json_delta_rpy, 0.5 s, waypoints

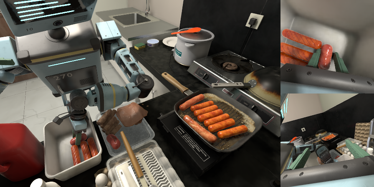R 383 -180 397, 39 92 -7, 92 -39 -4, 110. L 436 -62 26, 19 -34 -92, -97 -18 -14, 41. Camera 911 63 640, -69 30 -66, 41 91 -2

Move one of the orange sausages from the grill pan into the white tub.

{"right": {"position": {"x": 0.0, "y": 0.2, "z": 0.0}}, "left": {"position": {"x": -0.2, "y": 0.5, "z": 43.7}, "rotation": {"roll": 0.1, "pitch": -0.2, "yaw": 0.0}}}
